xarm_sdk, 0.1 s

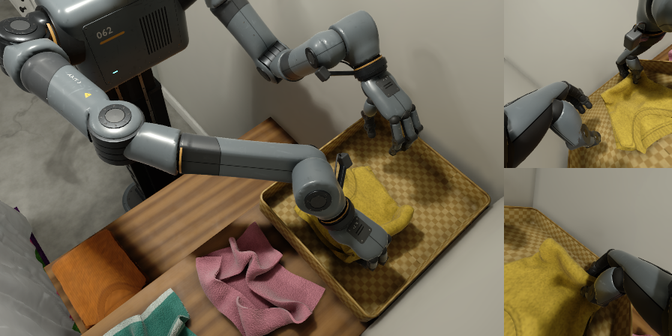R 782 91 1244, 6 17 -98, 97 21 10, 3, tips 18 40 122, 25 60 125, 6 60 124, -13 54 121. L 658 254 1327, 31 -2 -95, -95 5 -31, 48, tips 17 -15 124, 26 -79 124, 6 -79 125, -15 -79 121. Base. Camera 825 -261 2010, -36 33 -87, 64 77 2
right.set_servo_cartesian([782.5, 91.0, 1243.8, 174.3, -8.8, 102.8])
right.set_gripper_position(30)
right.move_thumb(17.7, 40.0, 122.4)
right.move_index(24.7, 60.0, 125.2)
right.move_middle(5.6, 59.8, 124.0)
right.move_ring(-13.2, 54.1, 121.1)
left.set_servo_cartesian([658.3, 254.2, 1326.8, -161.7, -0.3, -93.0])
left.set_gripper_position(421)
left.move_thumb(16.6, -14.8, 123.6)
left.move_index(26.4, -78.5, 124.5)
left.move_middle(5.6, -79.1, 124.7)
left.move_ring(-15.4, -78.8, 120.8)
base.move(0.0, 0.0, 0.0)

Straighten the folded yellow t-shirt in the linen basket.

right.set_servo_cartesian([786.3, 91.9, 1244.5, 172.9, -8.7, 103.0])
right.set_gripper_position(0)
right.move_thumb(17.2, 40.5, 120.9)
right.move_index(24.2, 56.5, 123.2)
right.move_middle(5.6, 59.3, 123.5)
right.move_ring(-13.7, 59.6, 121.1)
left.set_servo_cartesian([658.1, 254.2, 1326.9, -161.7, -0.3, -93.0])
left.set_gripper_position(424)
left.move_thumb(16.7, -14.5, 123.6)
left.move_index(26.9, -78.7, 124.5)
left.move_middle(5.6, -79.2, 124.6)
left.move_ring(-15.8, -78.3, 120.8)
base.move(0.1, 0.0, 0.0)
